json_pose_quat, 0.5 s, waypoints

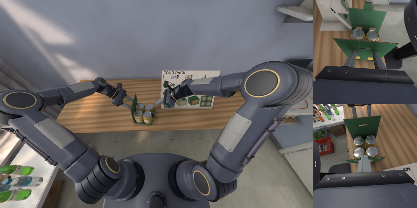R 452 -7 188, 8 70 -71, 99 -12 0, 0. L 473 169 148, -9 -70 -71, -99 12 0, 48. Base. Head 0 53. Camera 47 1 717, 60 0 -80, 0 -100 0
{"right": {"position": [0.452, -0.007, 0.188], "rotation": [0.254, -0.691, -0.613, -0.286], "gripper": 0.000}, "left": {"position": [0.473, 0.169, 0.148], "rotation": [0.285, 0.612, -0.693, 0.252], "gripper": 0.048}, "base": [0.000, 0.000, 0.000], "head": [0.000, 0.923]}

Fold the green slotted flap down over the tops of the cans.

{"right": {"position": [0.457, 0.033, 0.192], "rotation": [0.238, -0.698, -0.620, -0.270]}, "left": {"position": [0.468, 0.133, 0.122], "rotation": [0.286, 0.612, -0.693, 0.253]}}
